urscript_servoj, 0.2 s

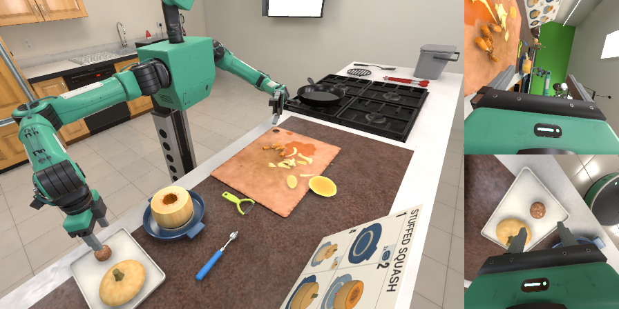R joints 100 101 -103 87 89 -87 -59, 374 -755 96, 1 1 -100, -70 71 0, 65. L joints 37 44 -50 112 124 -27 -155, 555 37 161, 24 -97 -1, 0 -1 100, 110. Torso joints 691. Base. Camera 905 -860 618, -45 67 -59, 85 52 -6
servoj([1.7524, 1.7601, -1.7896, 1.5108, 1.5488, -1.5195, -1.0214]) # right
rq_move(104) # right
servoj([0.6513, 0.7649, -0.8706, 1.9499, 2.1574, -0.4685, -2.7080]) # left
rq_move(0) # left
set_torso([0.691])
set_base([0.000, 0.000, 0.0000])

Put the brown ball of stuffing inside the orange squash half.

servoj([1.7376, 1.7734, -1.7911, 1.4733, 1.5475, -1.5016, -1.0715]) # right
servoj([0.6496, 0.7643, -0.8684, 1.9480, 2.1595, -0.4706, -2.7104]) # left
set_base([0.000, 0.000, 0.0002])
